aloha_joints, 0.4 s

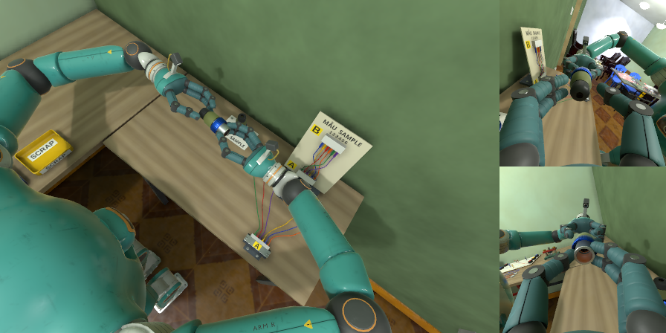R joints 115 70 -113 103 45 52 146, 494 -25 244, -1 100 7, 97 3 -24, 19, tips 0 -18 146, 12 19 146, -12 18 146. L joints 63 64 -30 104 -34 48 -136, 496 60 256, 1 -100 -7, -93 -3 37, 42, tips 0 30 145, 12 -29 146, -12 -30 146. Torso joints 416. Camera 235 -237 794, 38 18 -91, 65 -75 12
[1.094, 1.109, -0.529, 1.812, -0.597, 0.834, -2.377, 0.33, 0.000, 0.030, 0.145, 0.012, -0.029, 0.146, -0.012, -0.030, 0.146, 2.012, 1.222, -1.966, 1.800, 0.793, 0.901, 2.551, 0.15, 0.000, -0.018, 0.146, 0.012, 0.019, 0.146, -0.012, 0.018, 0.146, 0.416]

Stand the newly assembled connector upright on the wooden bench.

[1.192, 1.180, -0.662, 1.793, -0.486, 0.827, -1.977, 0.33, 0.000, 0.030, 0.146, 0.012, -0.029, 0.146, -0.012, -0.029, 0.146, 1.915, 1.250, -1.847, 1.831, 0.774, 0.835, 2.051, 0.04, 0.000, 0.010, 0.132, 0.012, -0.005, 0.136, -0.012, -0.003, 0.138, 0.416]
